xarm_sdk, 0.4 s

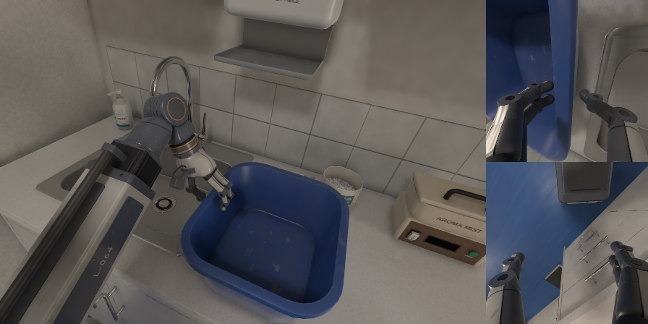R 441 -170 960, 0 0 -100, 0 100 0, 126, tips 0 -75 146, 12 74 147, -12 74 147. L 402 405 1035, 36 -23 -91, -61 67 -41, 38, tips 0 28 145, 12 -28 147, -12 -27 147. Camera 269 -6 1471, 35 73 -59, 92 -37 9
right.set_servo_cartesian([441.2, -170.1, 960.3, -180.0, -0.1, 180.0])
right.set_gripper_position(850)
right.move_thumb(0.0, -74.9, 145.6)
right.move_index(11.5, 73.6, 146.7)
right.move_middle(-11.5, 73.6, 146.7)
left.set_servo_cartesian([402.5, 404.5, 1035.4, -155.6, 5.7, -135.0])
left.set_gripper_position(259)
left.move_thumb(0.0, 28.1, 145.4)
left.move_index(11.5, -27.8, 146.8)
left.move_middle(-11.5, -27.2, 146.8)

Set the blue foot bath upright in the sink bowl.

right.set_servo_cartesian([441.0, -169.9, 960.3, -180.0, 0.0, 180.0])
left.set_servo_cartesian([410.1, 397.6, 996.2, -155.0, 0.9, -135.0])
left.set_gripper_position(87)
left.move_thumb(0.0, 9.9, 141.4)
left.move_index(11.5, -11.6, 143.9)
left.move_middle(-11.5, -11.2, 143.9)
